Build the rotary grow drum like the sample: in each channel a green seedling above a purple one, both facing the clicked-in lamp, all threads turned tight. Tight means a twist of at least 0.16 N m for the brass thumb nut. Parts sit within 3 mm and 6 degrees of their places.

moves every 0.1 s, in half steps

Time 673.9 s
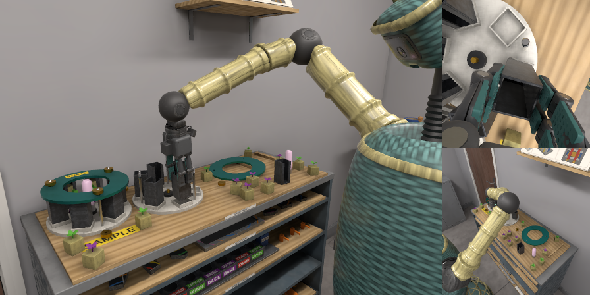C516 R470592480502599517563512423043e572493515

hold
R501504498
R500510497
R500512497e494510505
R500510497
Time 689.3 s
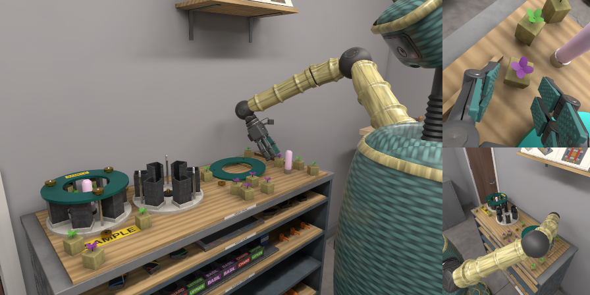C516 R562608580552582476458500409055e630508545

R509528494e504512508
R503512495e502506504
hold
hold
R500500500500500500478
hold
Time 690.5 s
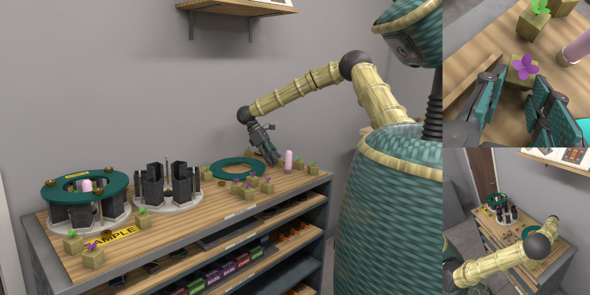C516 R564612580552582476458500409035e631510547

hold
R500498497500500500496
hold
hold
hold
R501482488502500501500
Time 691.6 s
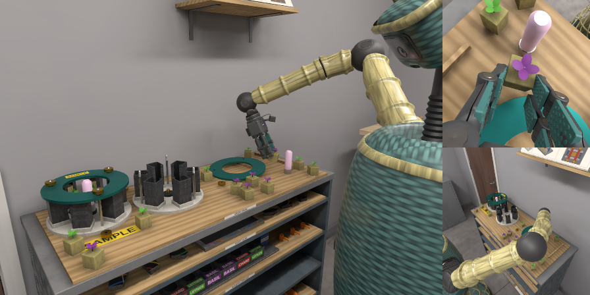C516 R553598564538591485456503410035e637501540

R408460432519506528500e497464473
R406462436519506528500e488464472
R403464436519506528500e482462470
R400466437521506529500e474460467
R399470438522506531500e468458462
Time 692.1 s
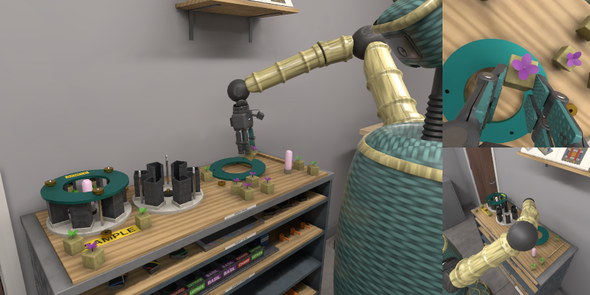C516 R527588546513599502450508414035e633490532

R400472441521506529500e461458458
R398470443522508528500e454456455
R398470443524508529500e447454447
R398474443522506528500e440454440
R402476445523506526500e434456434
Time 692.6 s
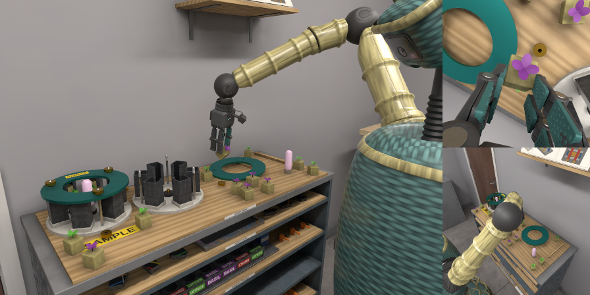C516 R500581531489597522442512420035e619477518

R404478452521508525500e430456429
R408478454521508525500e428458422
R411480456521506522500e427462416
R412482458522506521500e425468412
R416484460521506519500
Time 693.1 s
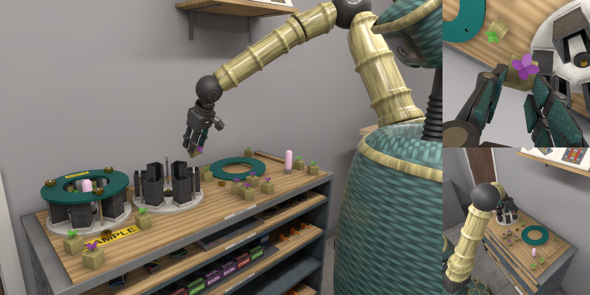C516 R476576518472586542434514427035e599467496

R421486463518506520500
R424488468519506518500
R426492472517506517500e426492414
R430498477516506516500e430502426
R436502484515506513500
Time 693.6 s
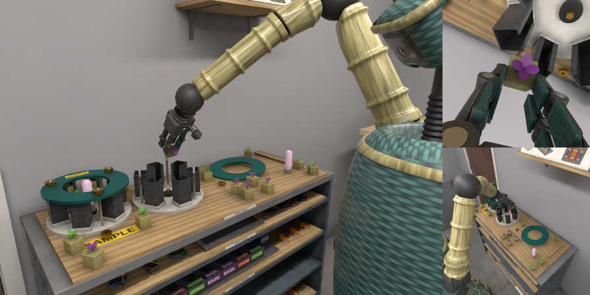C516 R457574511463574556427514433035e580464473

R441506490512504511500
R446510493510502510500
R458516507507502507500
R471522514
R480522515502500501500
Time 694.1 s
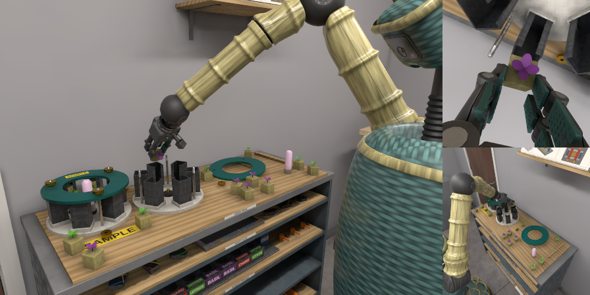C516 R446577511460568561425514436035e566468462

R487518515502500501500e479514505
R493510507e490508507
R498502503
R500498500
hold
hold
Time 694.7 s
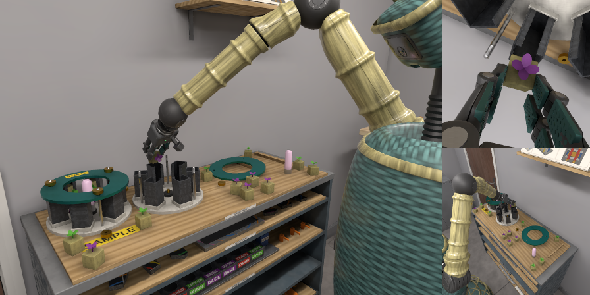C516 R444580513459567562425514436035e564470463

R500502500
R500506503
R500510503
R500512500
R493508500
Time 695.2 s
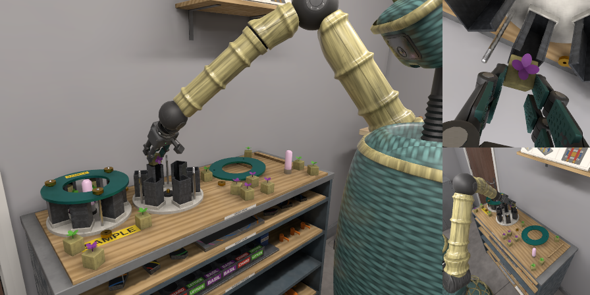C516 R444582513459567562425514436035e563470463

R487504501
R494508501501500508500e490502483
R506514499503500520500e497496476
R515514496503500524500e504496488
R515514496502500521500e505496493
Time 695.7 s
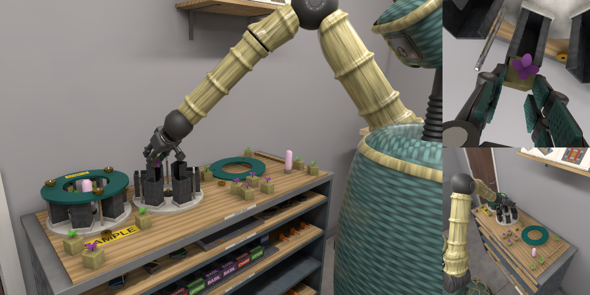C516 R444585513451561563423504436035e561470460

R508510499501500513500e500498493
hold
hold
hold
hold
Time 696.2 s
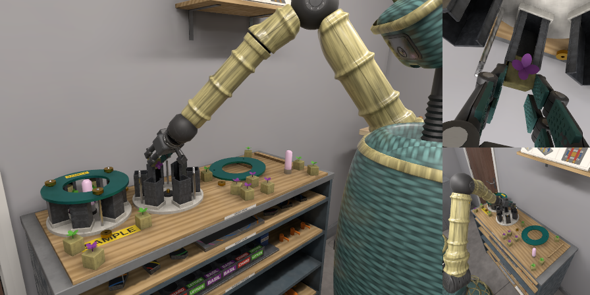C516 R445586513449559563423502436035e561470459

hold
R500498500500500500512
hold
hold
hold
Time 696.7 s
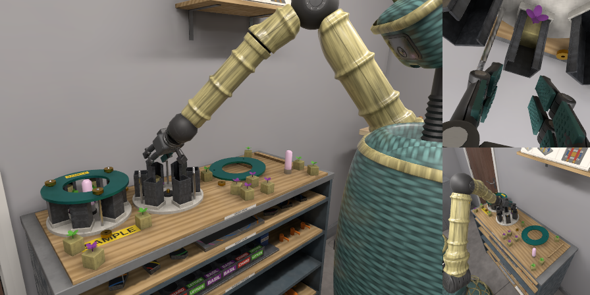C516 R445586513449559563423502436047e561470459

hold
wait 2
R512490496497494498500
R526482494491488491500
R542482496486480485500
R548490497481472482500
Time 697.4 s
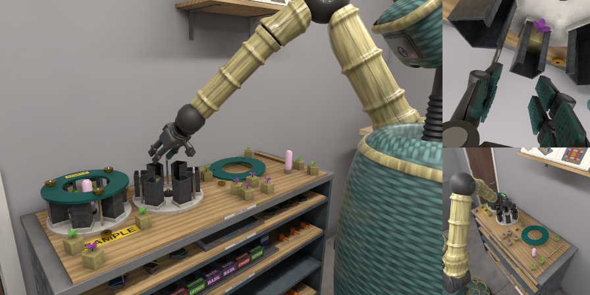C516 R451583512447567552431503428047e570466464

R550496499481468479500
R551498497482470477500
R551500497483470478500e587520630
R550500499485470477500e581528621
R554502499485468472500e574538614
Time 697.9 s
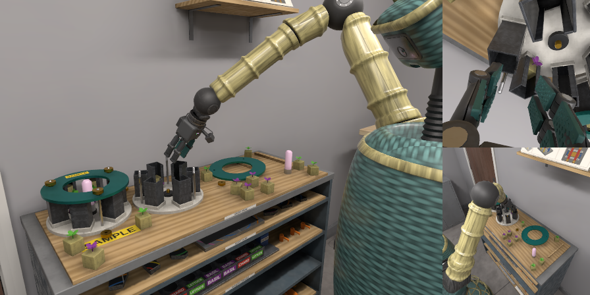C516 R465582512452584527455503411047e593468494

R563504498483464468500e573550618
R570504498484460464500e569564620
R576504500487456459500e557570609
R580504501490452456500
R582504499494452454500
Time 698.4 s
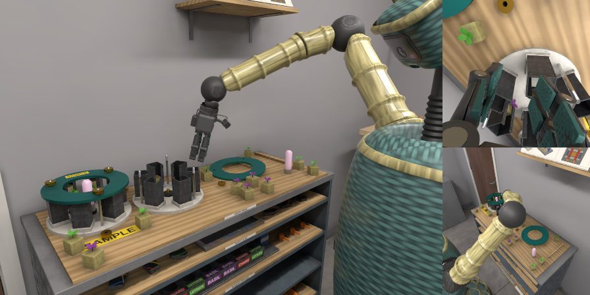C516 R486583512479598503494502400047e609483522

R582506499498454454507
R582508499502454455500
R580510501505454455500e491506506
R578510504508456457500e487500498
R575514504512458459500e484492488
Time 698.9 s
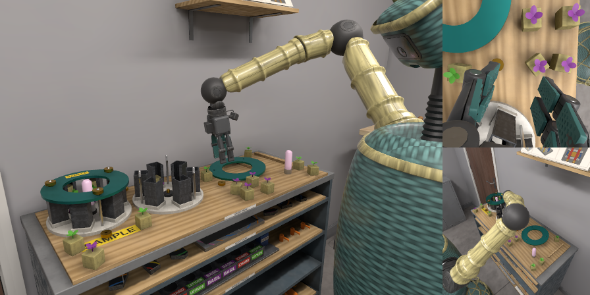C516 R507586513517598507536501407054e609486525

R574516503515460462500e484488481
R571522504518462464500e484486481
R566534507519466469500
R552540510515474476500
R530540506508486486500
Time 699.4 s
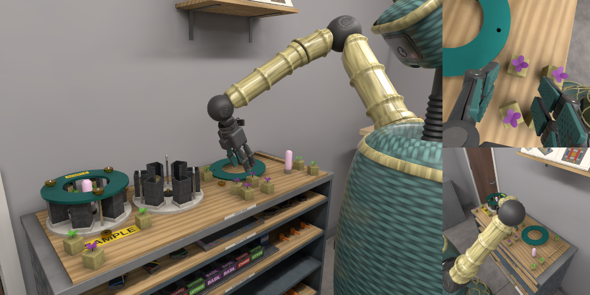C516 R523593515535589528561500421054e606483522

R512530504
R504516501
hold
hold
hold
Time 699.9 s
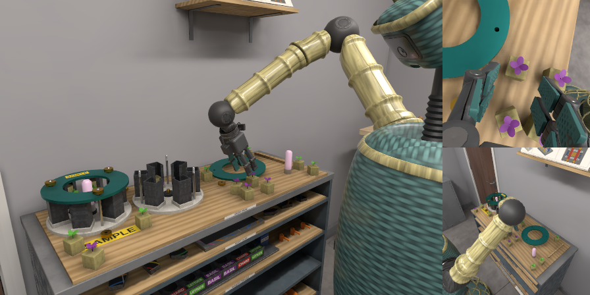C516 R525597515537588529563500422054e604484522

R502520504500498500500
R507540507e493518517
R511554508e491522520
R513558509e487522518
R510546507e488516514
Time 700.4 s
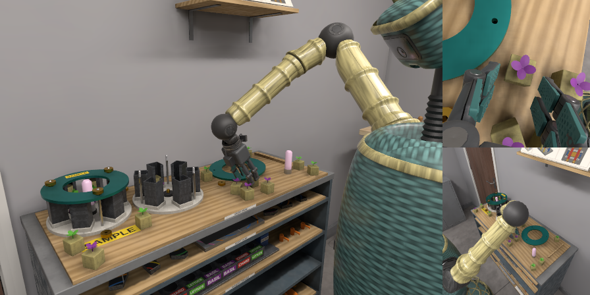C516 R527609517537588530563499423054e602488525

R505530503e493512510
R502516501
R502504501
hold
R501498498502500501478
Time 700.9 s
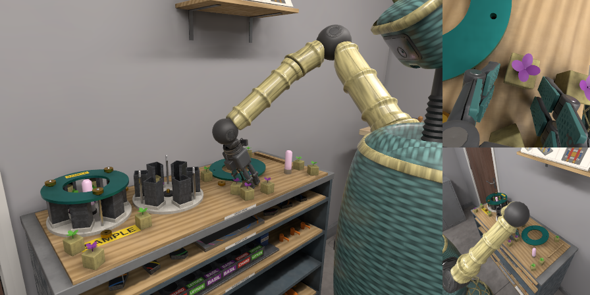C516 R528612518537588530563500423054e601490526

hold
hold
hold
hold
R498500499500500500496
hold
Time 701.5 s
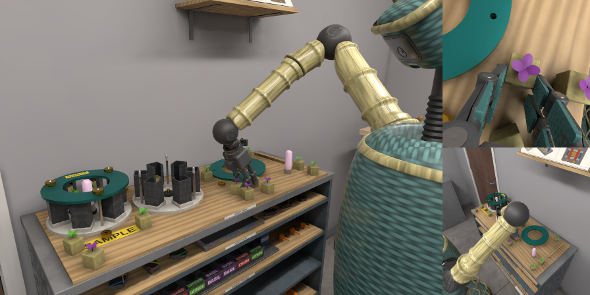C516 R528612518536588530563500423035e600490526

hold
hold
R498478499499498502500
R494452498498498503500
R481422489494494508500e543480494
R464406482490490515500e553484498
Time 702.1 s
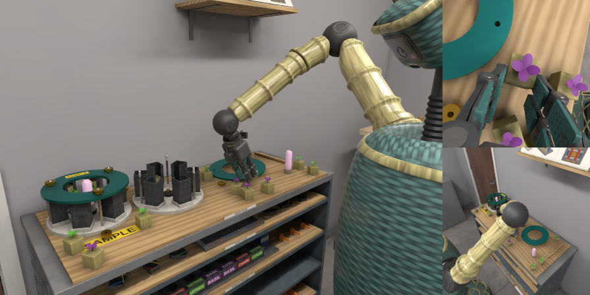C516 R526602517533590529565501424035e606487525

R444408475484484523500e554494507
R430418467479480529500e547506516
R421432463476478534500e538520527
R415444462472476536500
R408452460466476537500
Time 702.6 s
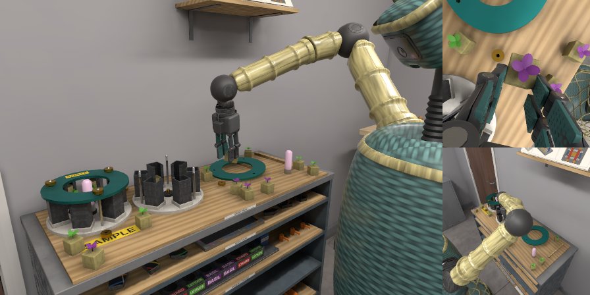C516 R507581508503599513577506437035e617489530

R406458456465476536500
R406464456463476535500e491560550
R406468456461478534500e482570553
R410474458460478533500
R412478458461480531500
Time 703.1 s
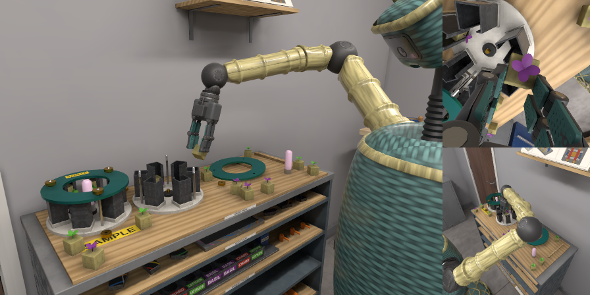C516 R482571496474594477587512452035e612504541

R416480460462482527500
R421486463462482522500
R427494465465484519500
R431498466466486517500e445584530
R437504468467488516500
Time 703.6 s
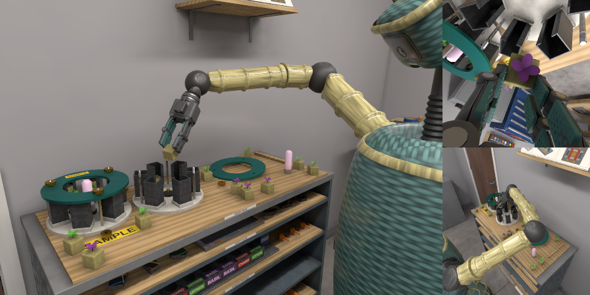C516 R462567486464575444591515461035e599523549

R445516473469490512500
R456526479476492510500
R466534483481494506500
R479540488489496502500
R490540493494498501500
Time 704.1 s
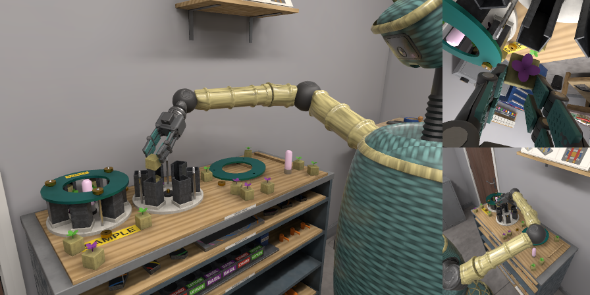C516 R451574481464559428593514465035e588539552

R497534498
R500526500
R501516498
R501506498
hold
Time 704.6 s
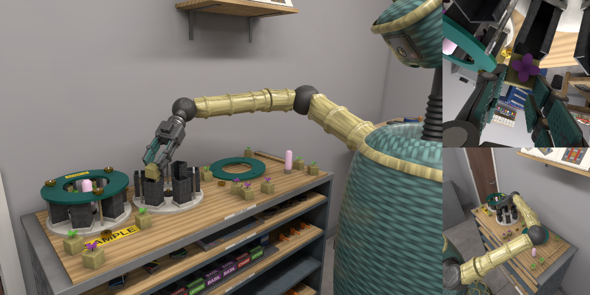C516 R451580481464559427593514465035e588542553

hold
R498504499
R500510497
R500512497
R501510498
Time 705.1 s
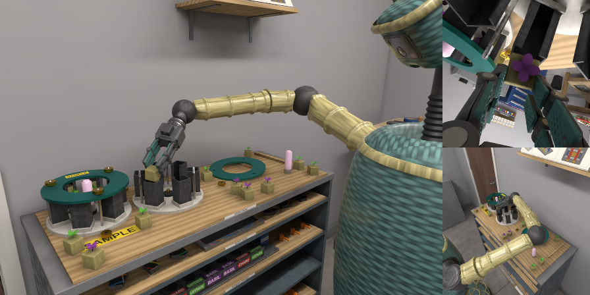C516 R451582481464559427593514465035e587543553

R503506492
R505506489
R502508494492500497500
R497512505483500493500
R494516513479500492500
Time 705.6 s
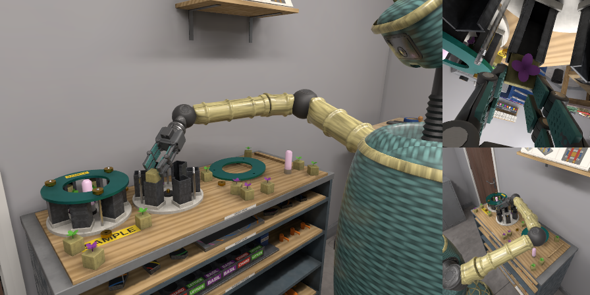C516 R451585480466554423593508464035e587546554

R494516513479500492500
R497510508486500495500
hold
hold
hold
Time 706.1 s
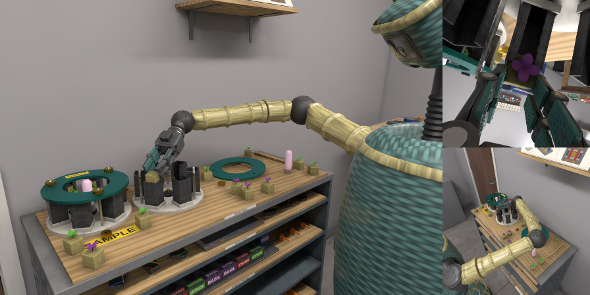C516 R450587482468548419593502464035e586553555

R500500500501500498512
hold
R500498497500500500500
hold
hold
R500500500
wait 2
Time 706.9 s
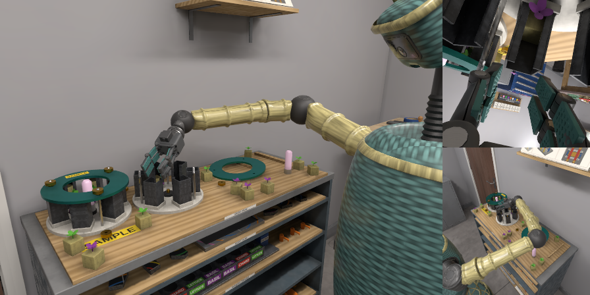C516 R450587482468549419593502464047e586552555

R513482495
R532464493503500500500
R566454500510500497500e555464509
R596458514515498493500
R612476533520498492500
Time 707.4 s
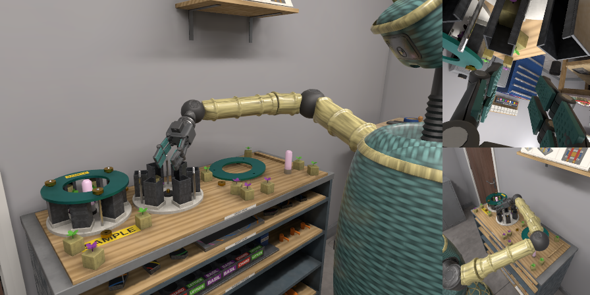C516 R463578483469554422593502464047e598545557

R615496549523498492500
R610514559525496489500
R607524566526496487500e594482505
R603532568526496487500e590492505
R602534567525496489507e585496501
